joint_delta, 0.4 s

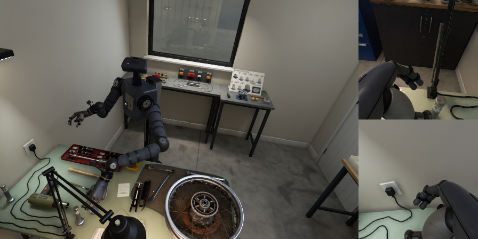R joints 26 17 -43 133 -22 -103 115, 518 -101 254, 71 41 -57, 50 -87 0, 47, tips 15 16 124, 24 77 125, 6 78 125, -10 40 66, -21 39 60. L joints 49 68 -53 82 41 -45 101, 661 519 184, 56 -30 -77, -47 -88 0, 47, tips 15 -16 124, 24 -77 125, 6 -78 126, -10 -40 66, -21 -40 59. Torso joints 692. Base. Camera 786 1260 1157, -59 -60 -54, -75 65 11

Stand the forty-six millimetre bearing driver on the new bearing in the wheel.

Rt500500500i500500500r500500500l500500500 L498461497461476512501501t500501500i500500500m500500500r500500500l500500500
